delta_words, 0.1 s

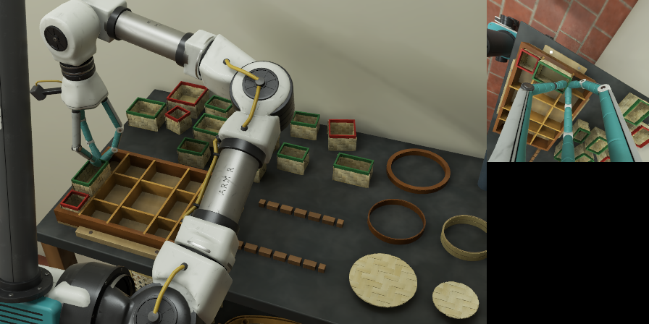R -321 853 991, 0 100 -2, 39 2 92, 0, tips 0 -8 199, 4 3 199, -4 3 199. Base. Camera 920, -3 66 75, 100 4 0

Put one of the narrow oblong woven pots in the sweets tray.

R down 16 tipaway 0 open 8t500513495i484490492m515490493 B500500500
